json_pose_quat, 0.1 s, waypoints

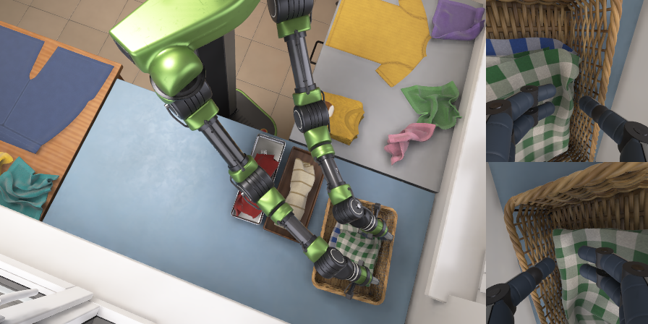R 891 -185 82, 44 21 -87, -80 -34 -49, 26, tips 0 -22 145, 12 21 147, -12 21 146. L 833 -43 89, 47 12 -88, 81 34 48, 26, tips 0 22 145, 12 -21 146, -12 -21 146. Base. Camera 481 -396 1268, -16 17 -97, 71 70 1
{"right": {"position": [0.891, -0.185, 0.082], "rotation": [0.215, -0.808, 0.533, -0.132], "gripper": 0.026, "thumb": [0.000, -0.022, 0.145], "index": [0.012, 0.021, 0.147], "middle": [-0.012, 0.021, 0.146]}, "left": {"position": [0.833, -0.043, 0.089], "rotation": [0.165, 0.543, 0.802, 0.187], "gripper": 0.026, "thumb": [0.000, 0.022, 0.145], "index": [0.012, -0.021, 0.146], "middle": [-0.012, -0.021, 0.146]}, "base": [0.000, 0.000, 0.000]}

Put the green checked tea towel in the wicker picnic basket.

{"right": {"position": [0.889, -0.187, 0.102], "rotation": [0.215, -0.807, 0.533, -0.133], "thumb": [0.000, -0.023, 0.145], "index": [0.012, 0.022, 0.147]}, "left": {"position": [0.830, -0.044, 0.108], "rotation": [0.166, 0.543, 0.801, 0.189], "gripper": 0.027, "thumb": [0.000, 0.023, 0.146], "index": [0.012, -0.022, 0.146], "middle": [-0.012, -0.022, 0.146]}}
